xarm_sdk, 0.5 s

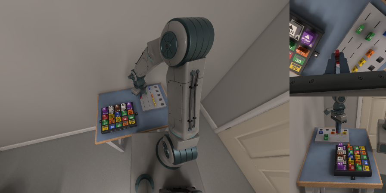R 435 164 110, 1 0 -100, 75 -66 1, 8. Camera -3 146 709, 59 -3 -81, -5 -100 0
arm.set_servo_cartesian([434.7, 164.3, 110.0, 179.6, -0.1, 48.7])
arm.set_gripper_position(59)

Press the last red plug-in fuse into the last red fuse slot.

arm.set_servo_cartesian([324.8, 261.2, 104.0, 179.9, -0.2, 87.0])
arm.set_gripper_position(0)
